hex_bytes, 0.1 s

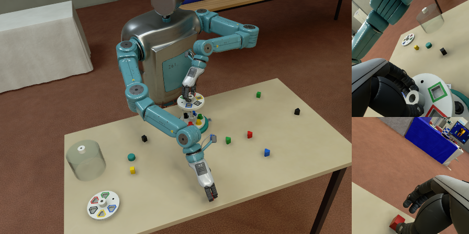R 33 887 633, 14 99 3, 19 0 -98, 29, tips 15 25 124, 24 69 125, 6 69 126. L -15 769 1062, -2 100 0, 53 1 85, 22, tips 15 -28 124, 24 -64 126, 6 -65 125. Base. Camera 941, -7 64 77, 99 10 0

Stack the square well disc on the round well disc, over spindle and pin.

800800800800800800B0A8008008008008008008008008007FC80185E800800800EC6800800800800800800800800800800800800
